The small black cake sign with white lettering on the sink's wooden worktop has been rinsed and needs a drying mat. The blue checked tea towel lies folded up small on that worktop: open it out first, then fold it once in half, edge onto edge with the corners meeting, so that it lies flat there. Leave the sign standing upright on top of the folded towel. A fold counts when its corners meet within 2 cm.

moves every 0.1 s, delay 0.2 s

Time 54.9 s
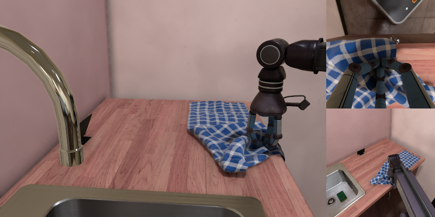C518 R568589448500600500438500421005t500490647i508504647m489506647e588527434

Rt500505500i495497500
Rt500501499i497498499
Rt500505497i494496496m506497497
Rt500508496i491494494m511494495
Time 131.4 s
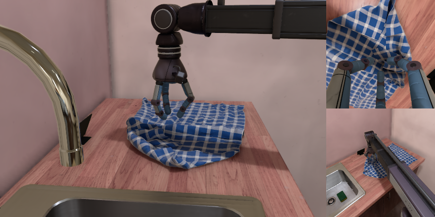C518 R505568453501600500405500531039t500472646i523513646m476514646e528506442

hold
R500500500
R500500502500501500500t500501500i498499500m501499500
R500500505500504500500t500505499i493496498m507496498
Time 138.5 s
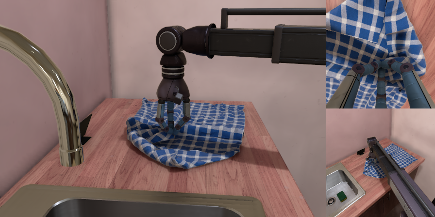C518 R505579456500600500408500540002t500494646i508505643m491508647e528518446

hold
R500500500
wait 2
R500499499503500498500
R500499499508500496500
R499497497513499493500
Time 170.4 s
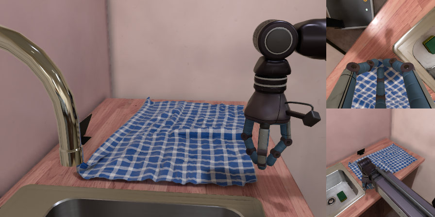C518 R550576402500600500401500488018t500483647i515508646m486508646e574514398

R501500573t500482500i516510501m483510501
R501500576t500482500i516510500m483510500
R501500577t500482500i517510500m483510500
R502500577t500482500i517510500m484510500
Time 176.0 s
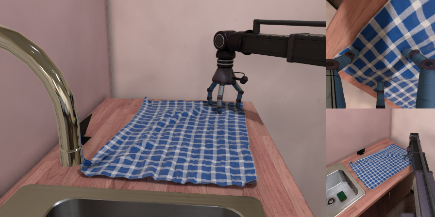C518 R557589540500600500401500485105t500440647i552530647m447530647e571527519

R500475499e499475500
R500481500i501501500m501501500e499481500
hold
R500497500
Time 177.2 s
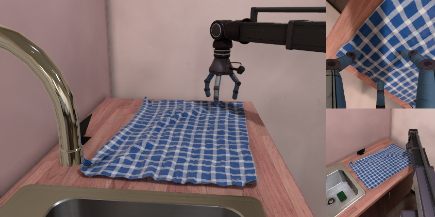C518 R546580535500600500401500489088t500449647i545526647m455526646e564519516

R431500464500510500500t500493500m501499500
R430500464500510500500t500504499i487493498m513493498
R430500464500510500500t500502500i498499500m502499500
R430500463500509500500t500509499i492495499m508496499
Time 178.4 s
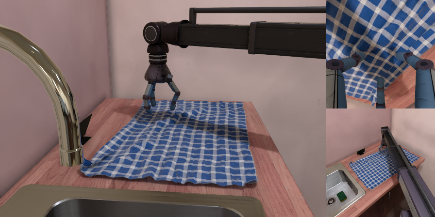C518 R495580509500600500401500514078t500453646i541523646m459524647e515519494

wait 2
R500505500e500505501
R500513500e500513501
R500521500e500521501
R500524500e500524500
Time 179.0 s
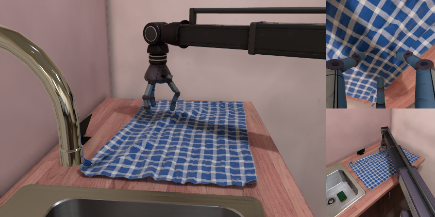C518 R495582509500600500401500514078t500453646i541523646m459524647e515520494

R500520500e500520500
R500512500
hold
hold
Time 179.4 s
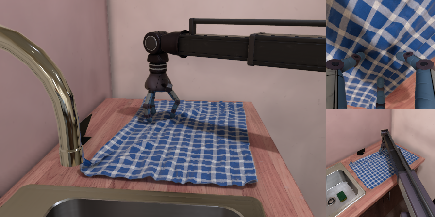C518 R495589509500600500401500514078t500453646i541523646m459524647e515527494

hold
R494500501
R487500502
R478500503
R472500503
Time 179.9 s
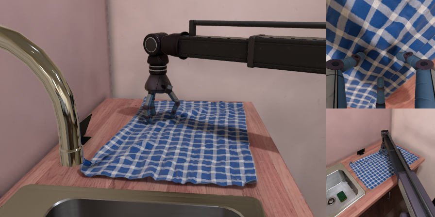C518 R494589510500600500401500514078t500453646i541523646m459524647e513527495

R469500504
R467500505
R467500505
R467500505
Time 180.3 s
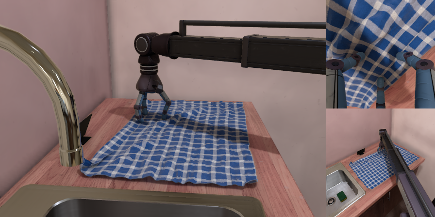C518 R483589511500600500401500514078t500453646i541523646m459524647e504527496

R467500504
R468500504
R472500504
R477500504
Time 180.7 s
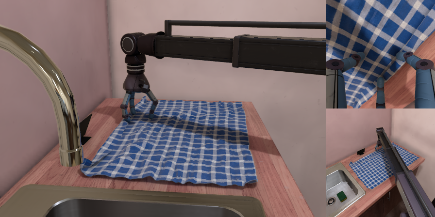C518 R474589513500600500401500514078t500453646i541523646m459523647e493527499

R486500502
R493500501
hold
hold
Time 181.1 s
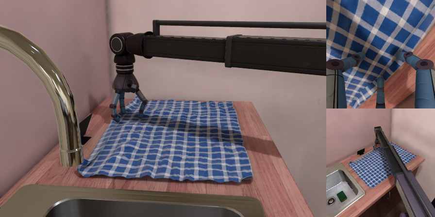C518 R466589514500600500401500514077t500453646i541523646m459523647e487527500

hold
hold
hold
hold
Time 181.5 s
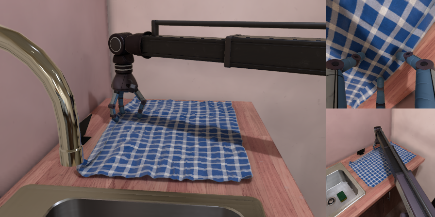C518 R466589514500600500401500514077t500453646i541523646m459523647e487527500

R500500500499500501500
R500500500499500502500
R499500500500501503500
R499500500500501503500
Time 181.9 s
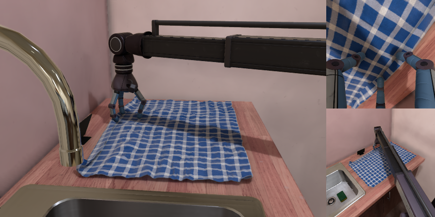C518 R466589514499600500401499514077t500453646i541523646m459523647e488527500

hold
Rm499501500
hold
hold
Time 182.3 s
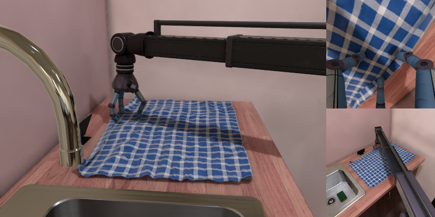C518 R466589514496600500401496515078t500453646i541523646m459524647e489527500

hold
hold
Rm500501500
R500501500
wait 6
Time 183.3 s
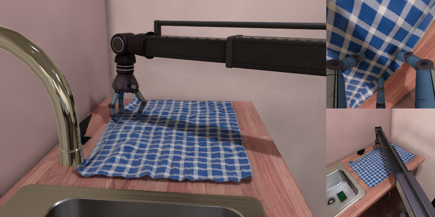C518 R466589514496600500401496515078t500453646i541523646m459524647e489527500

Ri508505500m492504500
Ri513508500m487507500
Ri514509499m485508499
Ri512507499m488507499
Ri509505500m490506500
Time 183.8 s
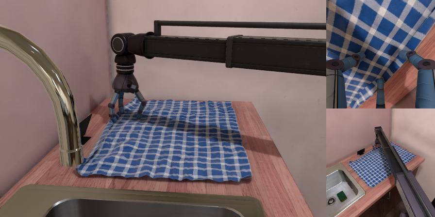C518 R466589514496600500401496515093t500453646i551530647m450528647e489527500

Rm493505500
Ri506503500m494504500
Ri506503500m494504500
Ri506503500m494503500
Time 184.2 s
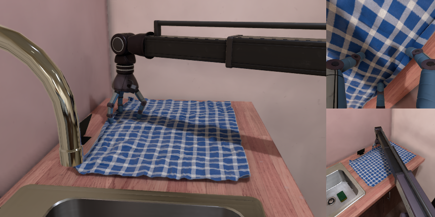C518 R466589514496600500401497515108t500453646i560535646m440534646e489527500

Ri505503500m494503500
Ri506503499m494503499
Ri506504499m494503499
Ri506504498m494504498
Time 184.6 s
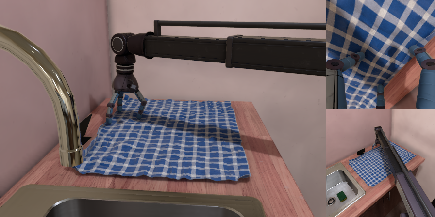C518 R466589514497600500401497515119t500453646i568539646m433539646e489527500

Ri506504498m494503498
Ri506503498m495503498
Rm495503499
hold
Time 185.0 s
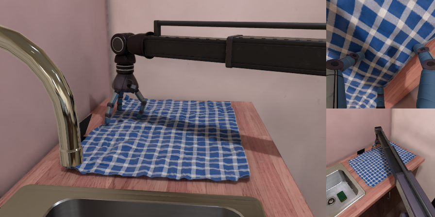C518 R466589514497600500401497515131t500452646i576544644m426543644e489527500

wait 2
R500499500
R500494500e501494500
R500486500e501486500
R500477500e501479500
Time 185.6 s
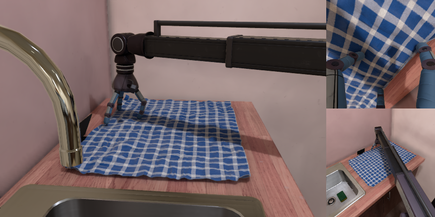C518 R466589514497600500401497515134t500452646i578544643m423545644e489527500

R500474500e500474500
R500477500e500477500
R500486500e500486500
hold
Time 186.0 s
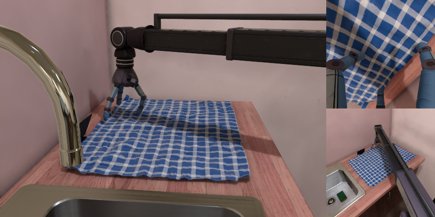C518 R466581514496600500401496515134t500453646i578544643m423545644e489519500

hold
R500500500
hold
hold
R513500495500498500500t500484500i489494503m511494503
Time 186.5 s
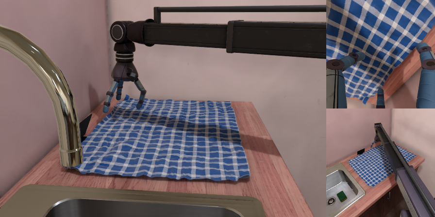C518 R466579514496600500401496515134t500453646i578544643m423545644e489518500

R527500490500497500500i484491503m515491503
R547499483500495499500t500486500i485491503m515492502
R560499479500494499500t500500499i488493501m511494500
R568500476500493499500t500503500i489494500m510494500
R570500474500492499500t500497500i490495500m510494500
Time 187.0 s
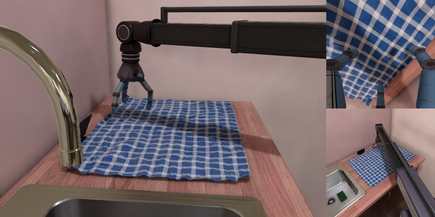C518 R479579509497600500401497510119t500438647i561535647m440535647e501518495

R570500474500492499500t500499501i491495501m509494501
R570500474500492499500t500494500i499499500m501500500
R571500475500493499500t500501500i499499500m501499500
R571500474500493499500t500503500
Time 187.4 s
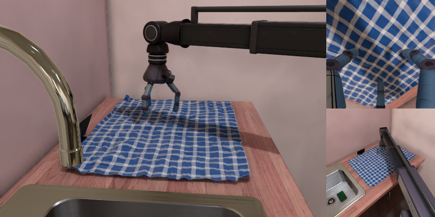C518 R503579500498600500400498500104t500437647i551529647m449529647e524518486

R571500474500493498500i496498500m504498500
R569500475500493498500t500515500i481489499m519489499
R560500478500494499500t500502500i500501500m500500499
R547500483500495499500i504503500m496503500
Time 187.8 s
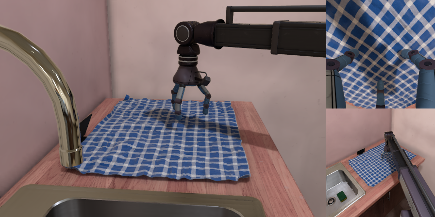C518 R524579492499600500400499493100t500440647i549528647m451529647e547518476

R529500489i510506500m490506500
R514500495500498499500
hold
hold
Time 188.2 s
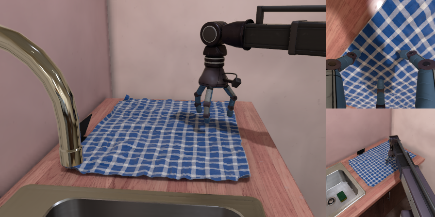C518 R539579486500600500401500488099t500442647i550529647m450529647e559518470

hold
R499502500
R499509500e500509500
R500518500e500518500
R500525500e500524500
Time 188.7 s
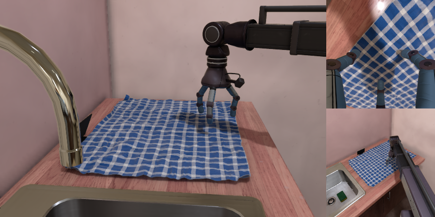C518 R539580486500600500401500487101t500441647i551529647m449529647e558519471

R500526500e501526500
R500520500e500520500
R500511500
hold
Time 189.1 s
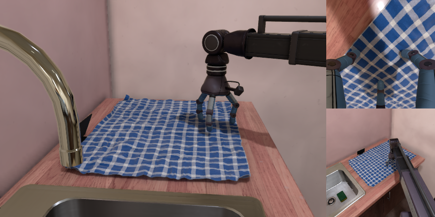C518 R539588486500600500401500487101t500441647i551529647m449529647e558527471

hold
hold
hold
hold
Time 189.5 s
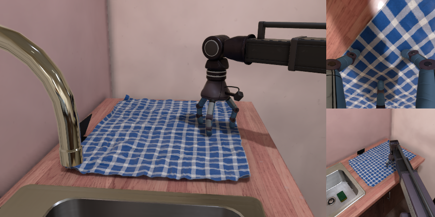C518 R539589486500600500401500487101t500441647i551530647m449530647e559528470

R500501500
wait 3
R503500498500501500500m500499500
R507500496
R512500493500502499500t500500499
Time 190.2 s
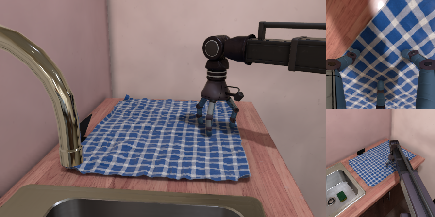C518 R540589486499600500401499487101t500442647i550530647m449530646e559528470

R516500491500502499500i501498500
R518500489500503500500
R520500489500503500500t500499500
R520500488500503499500i501497500
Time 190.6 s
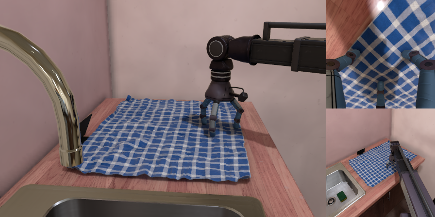C518 R545589483499600500400499490103t500442646i551531646m448531646e563528468

R519500489500503499500m503497501
R517500490t500499501
R514500492500502499500i501498501
R509500495
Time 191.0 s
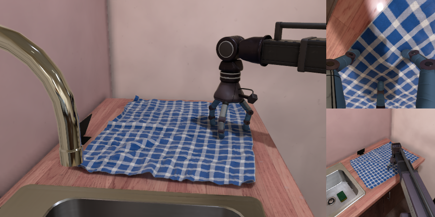C518 R550589480499600500400499493103t500441646i551529646m448530646e569528464

Rm503497501
Rt500499500
Rm504497501
Ri500497500
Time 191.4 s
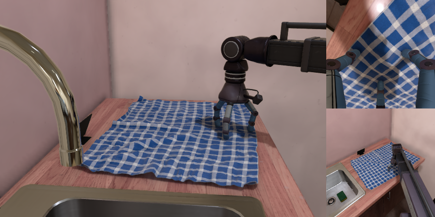C518 R552589479500600500400500494102t500441647i552530646m448530647e571528463

Rm504497500
R501498499
R501492499e500492499
R501484499i499498501e500484500
R500479500i499501500m499500500e500479500
R500481500t500501500m498502500e500481500
Rt500501500i500502500
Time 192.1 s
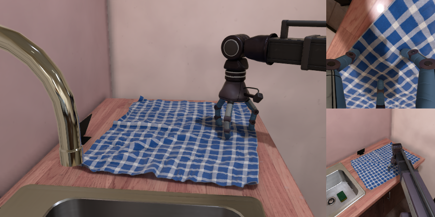C518 R552585479500600500400500494099t500440647i551527647m452527647e571524462

hold
hold
hold
R491500510501500501500t500504500i497498500m503498500
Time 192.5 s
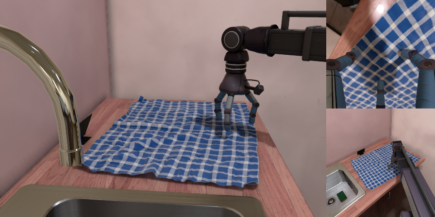C518 R552583479500600500400500494101t500441647i551529647m450529647e571521463

R481500521502499502500t500510500i492496500m508495500
R467500536503499503500t500512500i490494500m510494500
R458500546503499503500i490494500m510494500
R453499553503499504500t500505500i490494500m510494500
R451499555504499504500t500506500i490494500m510494500
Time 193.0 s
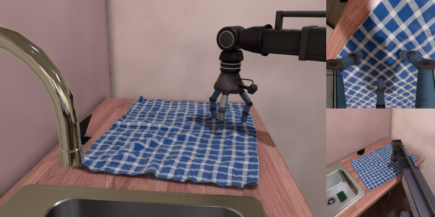C518 R545583487498600502400498493082t500451647i544525647m457525647e563521471

R451499555504499504500t500511500i490495500m509495500
R451499555504499504500t500511500i495498500m505497500
R451499555504499504500t500506500i496498500m503498500
R450498555505499505500t500502499i496498499m504498499
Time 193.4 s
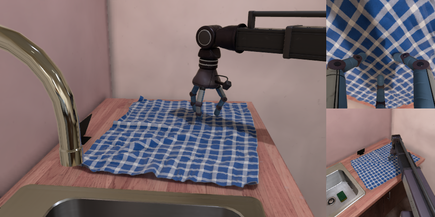C518 R527582508493600507401494492057t500463647i532518647m469518647e549521487

R450498555505499505500t500506498i490494497m510495497
R451498555505499505500t500501500i499499500m501500500
R451498555504498504500m498501501
R451498555504498504500
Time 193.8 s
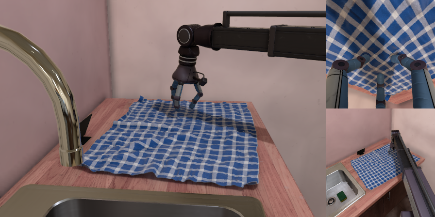C518 R510582527488599512401489490044t500468646i525515645m475515645e535521503

R451497554504499504500
R451497554504499504500
R451497554505499504500
R452497553505499504500
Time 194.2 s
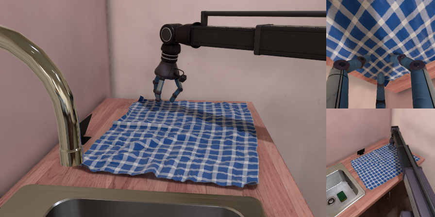C518 R493581546484597516402485488051t500466647i529517647m471517647e521521519

R458497547504499504500
R466497537503499503500
R479498523
hold
